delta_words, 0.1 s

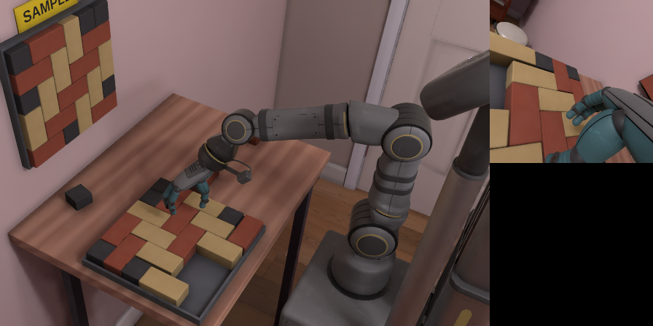R -59 859 836, -1 100 1, -95 0 -30, 50, tips 12 8 105, 17 71 106, 4 70 106. Base. Camera 940, 5 66 75, 100 -7 0

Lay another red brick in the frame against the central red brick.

R right 8 away 50 cw 13 open 1t500499500i500500500m500500500 B500500500
